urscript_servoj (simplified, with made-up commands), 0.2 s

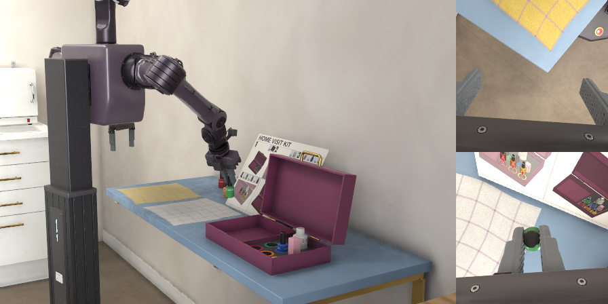R joints 84 123 -123 137 -28 -17 71, 300 -366 139, 49 12 -86, 23 -97 -1, 15. L joints 114 75 -129 139 -75 -8 76, 296 269 181, 0 0 -100, -96 -27 0, 110. Torso joints 814. Base. Camera -1158 -1817 607, 70 70 -18, 71 -71 0
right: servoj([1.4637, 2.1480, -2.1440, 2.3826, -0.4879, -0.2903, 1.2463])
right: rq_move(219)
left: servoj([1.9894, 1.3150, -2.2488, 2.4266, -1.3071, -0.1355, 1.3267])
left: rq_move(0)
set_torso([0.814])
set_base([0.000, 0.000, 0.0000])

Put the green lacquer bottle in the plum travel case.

right: servoj([1.4658, 2.2588, -2.1628, 2.3649, -0.4620, -0.3060, 1.2928])
right: rq_move(254)
left: servoj([1.9770, 1.3100, -2.2563, 2.4189, -1.2932, -0.1485, 1.3210])
set_torso([0.818])
set_base([0.000, 0.000, -0.0001])
